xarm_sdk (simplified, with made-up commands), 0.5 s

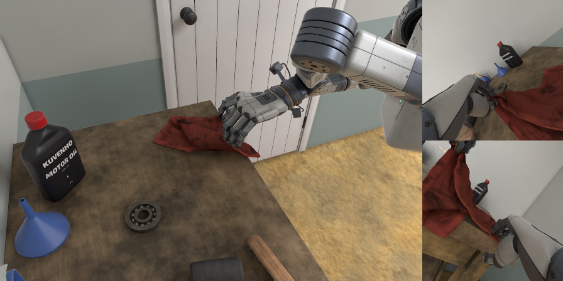R 502 -61 -5, 57 32 -76, 66 38 65, 47, tips 15 16 124, 21 78 125, 4 78 125, -12 78 122, -28 80 109. L 448 152 131, 34 33 -88, -69 -54 -47, 3, tips 15 -47 122, 21 -65 125, 4 -65 124, -13 -63 121, -28 -64 109. Camera 346 736 661, 20 -71 -67, -96 -27 0
right.set_servo_cartesian([501.8, -61.0, -5.4, 139.5, 0.1, 119.5])
right.set_gripper_position(414)
right.move_thumb(14.9, 16.2, 124.5)
right.move_index(20.7, 77.7, 125.3)
right.move_middle(4.0, 78.2, 125.4)
right.move_ring(-12.5, 78.2, 121.6)
right.move_little(-27.5, 79.9, 108.9)
left.set_servo_cartesian([447.8, 152.4, 131.3, -151.7, 2.3, -50.7])
left.set_gripper_position(29)
left.move_thumb(15.0, -46.9, 121.9)
left.move_index(20.6, -65.2, 124.7)
left.move_middle(4.0, -65.2, 124.4)
left.move_ring(-12.7, -62.7, 121.4)
left.move_little(-28.0, -64.3, 109.3)

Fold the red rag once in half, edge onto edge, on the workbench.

right.set_servo_cartesian([501.5, -61.9, -5.3, 140.0, 0.1, 119.4])
right.set_gripper_position(282)
right.move_thumb(15.0, 24.2, 124.5)
right.move_index(20.7, 70.2, 125.5)
right.move_middle(4.0, 70.9, 125.7)
right.move_ring(-12.5, 68.9, 121.7)
right.move_little(-27.6, 69.5, 108.9)
left.set_servo_cartesian([448.1, 152.4, 131.3, -151.8, 2.3, -50.7])
left.set_gripper_position(0)
left.move_thumb(17.7, -63.1, 113.8)
left.move_index(20.2, -54.6, 121.7)
left.move_middle(4.3, -61.7, 123.2)
left.move_ring(-12.7, -62.6, 121.4)
left.move_little(-27.9, -64.3, 109.3)
